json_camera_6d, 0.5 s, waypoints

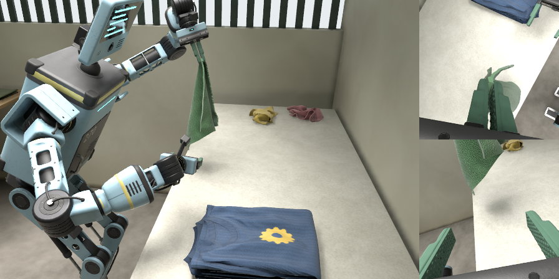R -80 64 1221, 17 -11 98, 98 16 -15, 90. L -31 -296 1324, 33 94 -1, -94 33 -3, 5. Base. Camera 1540, 0 -91 -41
{"right": {"position": [-0.080, 0.064, 1.221], "rotation": [0.142, -0.981, -0.132, 0.975, 0.162, -0.151], "gripper": 0.090}, "left": {"position": [-0.031, -0.296, 1.324], "rotation": [0.026, -0.019, -0.999, -0.944, 0.328, -0.030], "gripper": 0.005}, "base": [0.000, 0.000, 0.000]}

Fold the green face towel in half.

{"right": {"position": [-0.069, 0.055, 1.237], "rotation": [0.028, -0.972, -0.235, 0.992, 0.057, -0.116], "gripper": 0.090}, "left": {"position": [-0.032, -0.296, 1.324], "rotation": [-0.098, 0.004, -0.995, -0.949, 0.300, 0.095], "gripper": 0.000}, "base": [0.000, 0.000, 0.000]}
